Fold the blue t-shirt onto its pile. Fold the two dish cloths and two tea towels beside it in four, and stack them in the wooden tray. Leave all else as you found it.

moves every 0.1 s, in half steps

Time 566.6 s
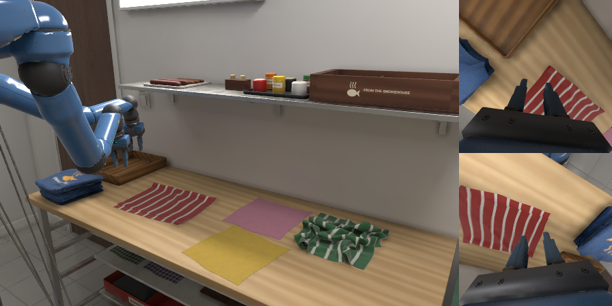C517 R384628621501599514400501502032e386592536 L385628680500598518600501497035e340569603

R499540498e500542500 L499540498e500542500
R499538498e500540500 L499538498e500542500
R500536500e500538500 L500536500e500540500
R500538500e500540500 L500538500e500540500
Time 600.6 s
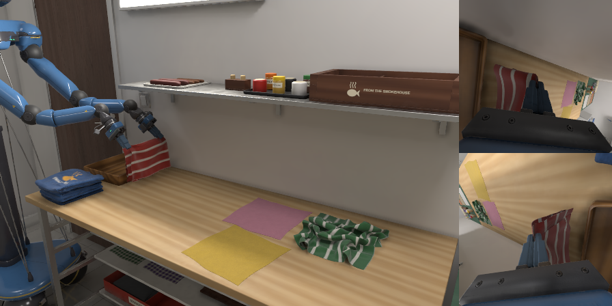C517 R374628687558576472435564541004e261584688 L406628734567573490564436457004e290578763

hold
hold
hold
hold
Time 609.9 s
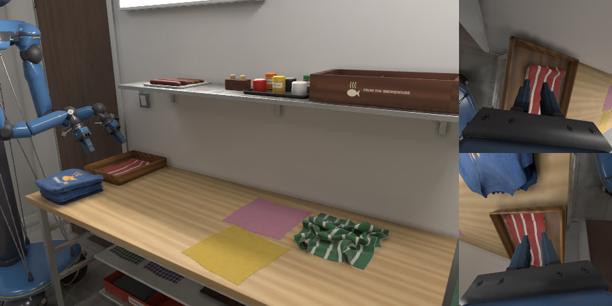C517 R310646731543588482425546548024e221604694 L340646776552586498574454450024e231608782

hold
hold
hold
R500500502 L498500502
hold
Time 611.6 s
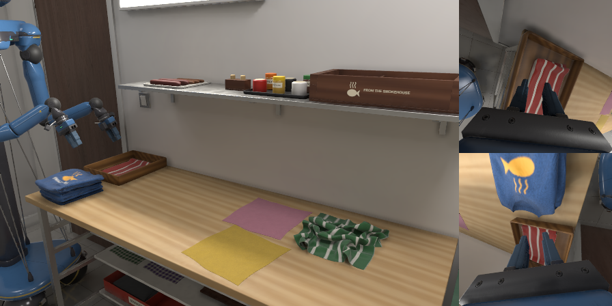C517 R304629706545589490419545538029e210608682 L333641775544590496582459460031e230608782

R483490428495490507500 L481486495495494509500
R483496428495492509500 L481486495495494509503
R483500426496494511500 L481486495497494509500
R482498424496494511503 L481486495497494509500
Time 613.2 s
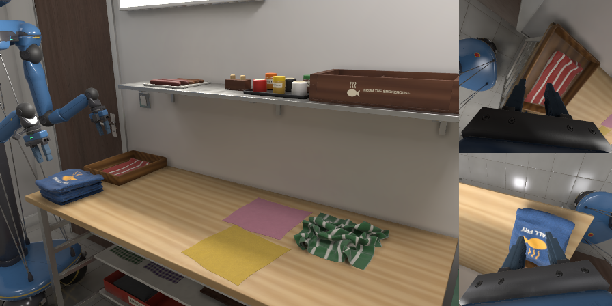C517 R290629648524597494405524521041e209608675 L319630770524597494594475477040e233608782

hold
hold
L500498500
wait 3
B500499500
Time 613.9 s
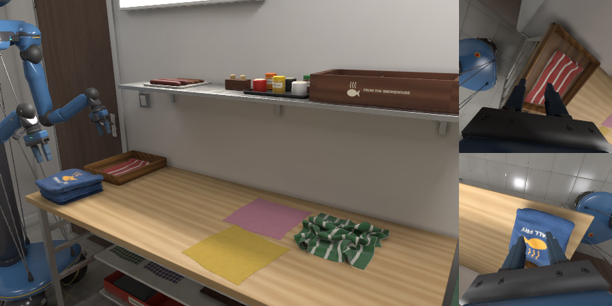C517 R290629648524597493405525521041e208608675 L319630771524597494594475477040e233608782

B498494500
B495486500
B493479500
B491473500
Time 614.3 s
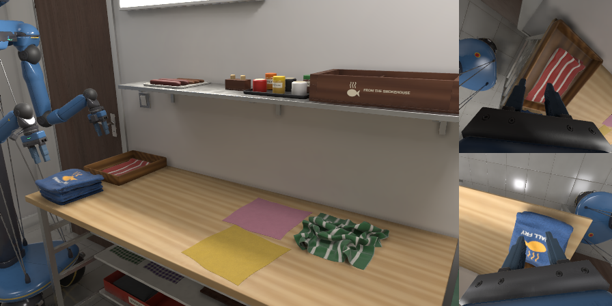C517 R288629644523597493405524521041e205608670 L316631767524597494594475477040e230608777

B489467500
B488462500
B487458501
B485455501
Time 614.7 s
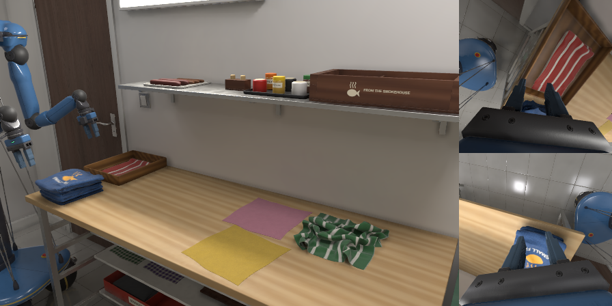C517 R278629628524597493405525521041e197608655 L307630751524597494594475477040e221608762

B484454500
B484453500
B485453500
B485453500
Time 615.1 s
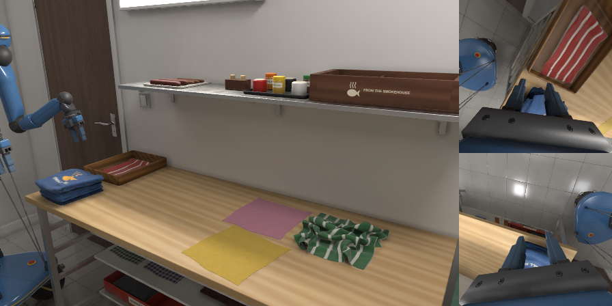C517 R266629609524597493405525521041e185608636 L295630732524597494594475477040e209608743

B485456500
B486459500
B488463500
B490468500
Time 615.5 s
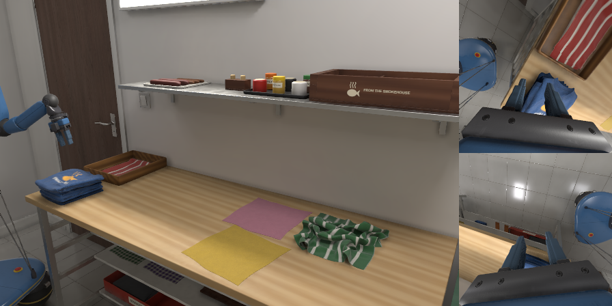C517 R256629592524597493405525521041e175608619 L284630715524597495594475477040e199608726

B491474500
B493481500
B496487500
B499494500
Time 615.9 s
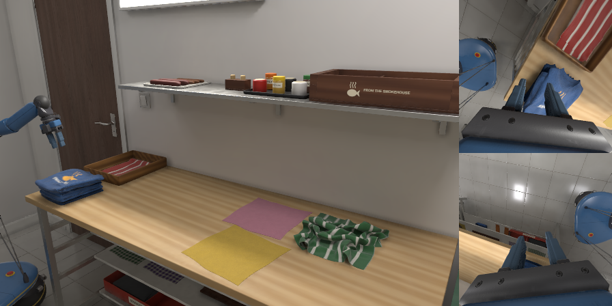C517 R251629584524597493405525521041e169608611 L279630707524597495594475477040e194608718

B501494502
B504486507
B509473513
B513462519
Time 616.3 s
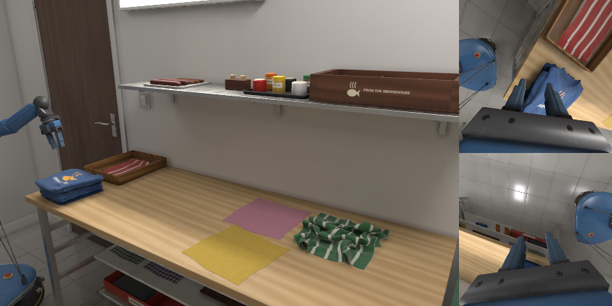C517 R253629582524597493405525519041e171608605 L279631705524597494595475479040e193608713

B516452523
B518445526
B519442528
B520443528
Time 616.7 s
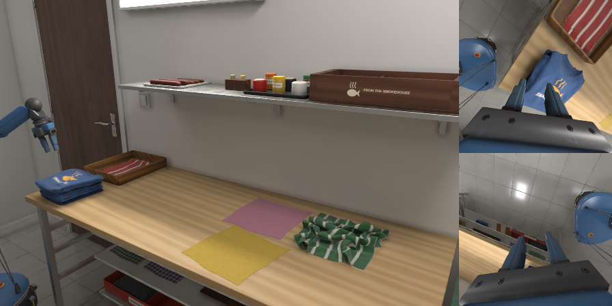C517 R261629565524597495404525513041e179608582 L278630690525597497596475485040e192608691

B519446527
B517451525
R500498504 B514458521
B511468516
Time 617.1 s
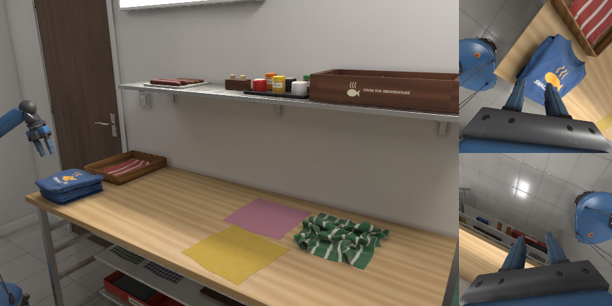C517 R274630548524597498403524504041e188608561 L280630674525597499597475494040e193608670

B507479511
B503491505
B502497503
B505495506
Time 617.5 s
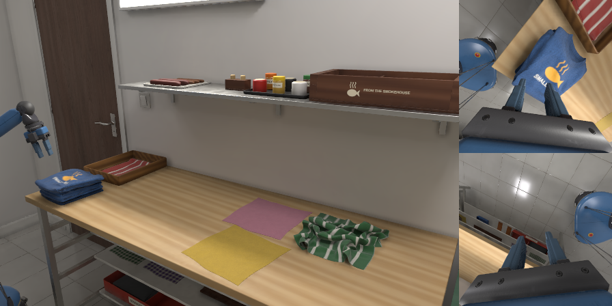C517 R277630544524597499403524502041e192608555 L280630670525597500597475496040e194608665

B510488511
B515482516
B520476521
B524472526
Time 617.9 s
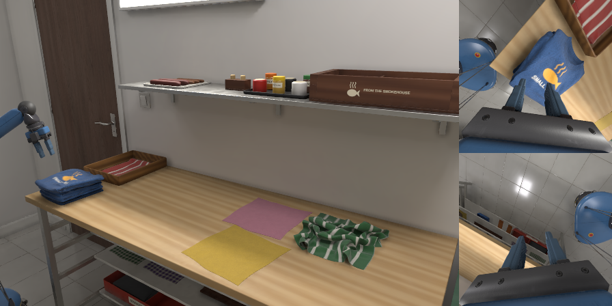C517 R285629544525597499403525497041e200608550 L283630670525597500597475501040e197608659

B528468529
B530466533
B533464536
B535462538
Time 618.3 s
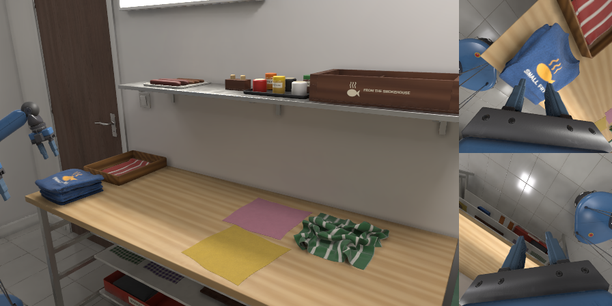C517 R305629541525597502404525487041e219608538 L290630666525597503596475511040e205608647

B537459540
B538458541
B539457542
B540456542
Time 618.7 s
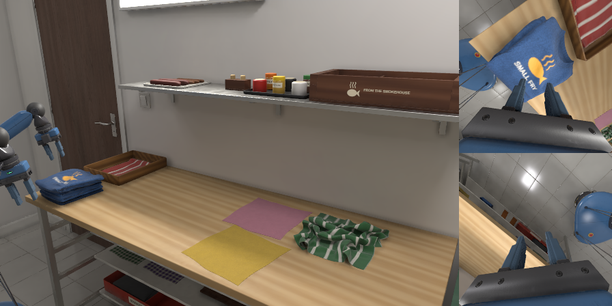C517 R330629540524597505406525475041e245608527 L299630662524597506594475523040e217608633

B539457542
B538459541
B536461539
B534462537
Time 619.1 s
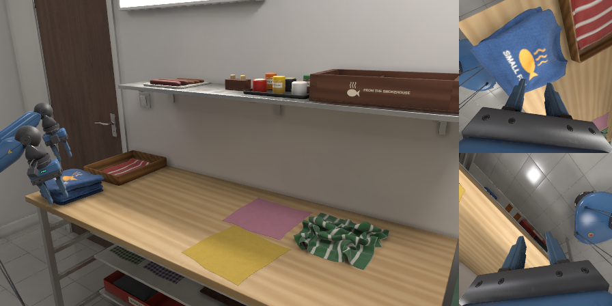C517 R355629543523597508410524464041e272608519 L308630660523597509591475535040e231608621

B531465534
B528468531
B524472527
B521476523
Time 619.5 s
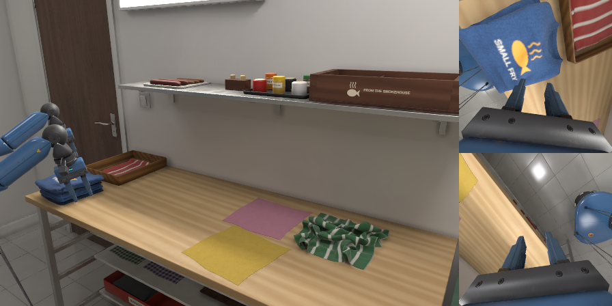C517 R373630547522597510414524455041e293608515 L315630659522597511587475543040e242608613

B517481518
B512486514
B507491509
B503496504
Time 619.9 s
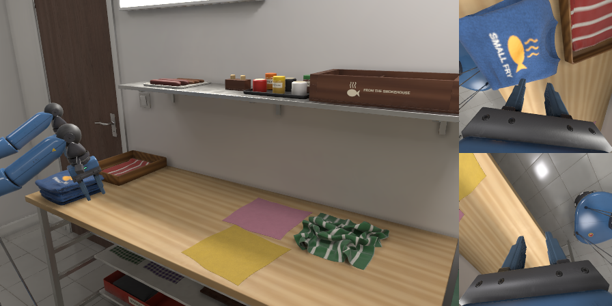C517 R382630550522597511416524451041e303608514 L319630660521597512585475547040e248608609

B502496502
B503491504
B505484509
B507476513
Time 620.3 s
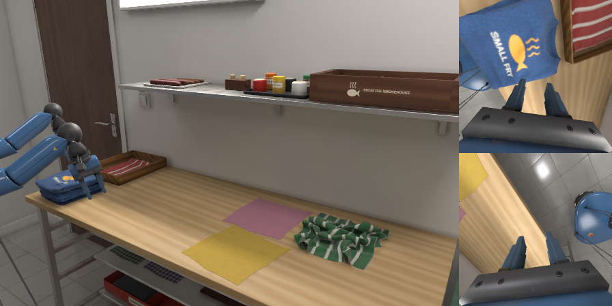C517 R383629550522597511417525450041e306608513 L319630659522597512584475549040e250608607

B509469516
B511462519
B513457523
B515451526
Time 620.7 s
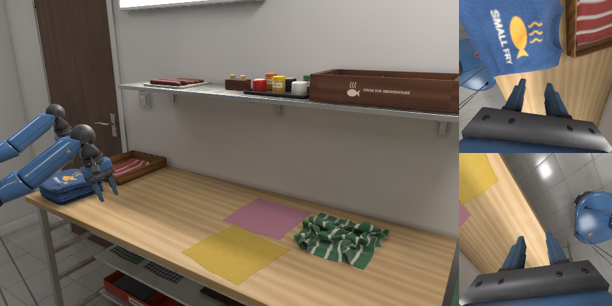C517 R396629546521597513420525445041e321608504 L325630650521597514581475553040e259608595

B517447528
B518443530
B519441532
B520438534
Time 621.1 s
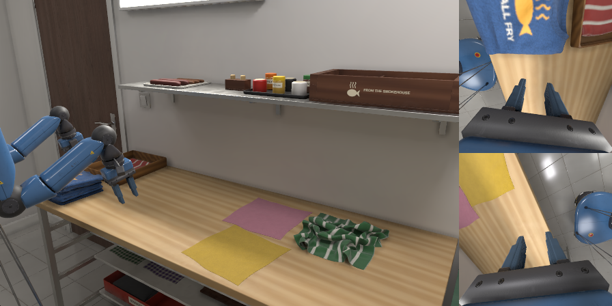C517 R412629543520597514425525439041e344608494 L333630641520597515576475560040e274608578

B521435535
B521434535
B521434535
B521435535
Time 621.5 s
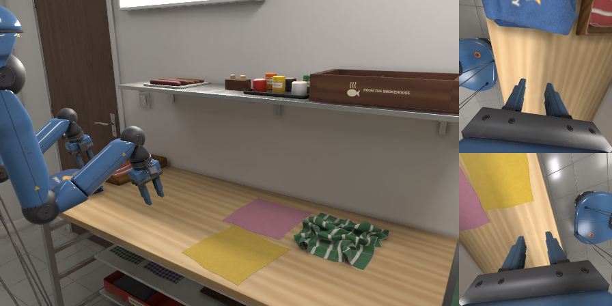C517 R438629539518597517433525430041e373608484 L348630627517597518568475569040e294608560

B521436535
B520439533
B518441532
B517445530
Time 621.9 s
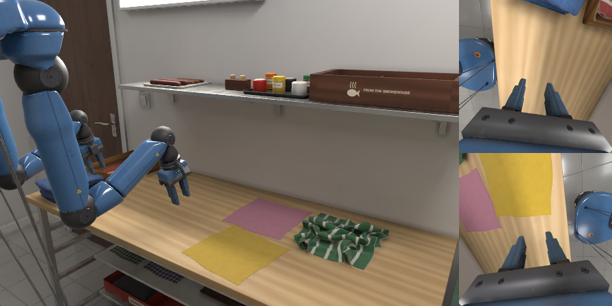C517 R460630540516597518441524423041e401608477 L361630618515597520561475575040e314608545

B516449527
B514454524
B512460522
B510466519
